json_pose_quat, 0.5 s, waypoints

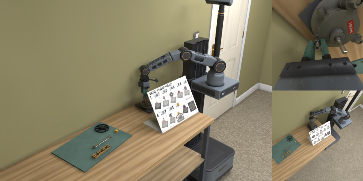R -235 -538 112, 0 0 -100, 93 -38 0, 21. Base. Camera 1245 -1896 1097, -68 59 -43, 66 75 -2
{"arm": {"position": [-0.235, -0.538, 0.112], "rotation": [0.001, -0.829, -0.559, 0.003], "gripper": 0.021}, "base": [0.000, 0.000, 0.000]}

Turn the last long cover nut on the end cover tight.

{"arm": {"position": [-0.235, -0.539, 0.113], "rotation": [0.002, -0.505, -0.863, 0.002], "gripper": 0.022}}
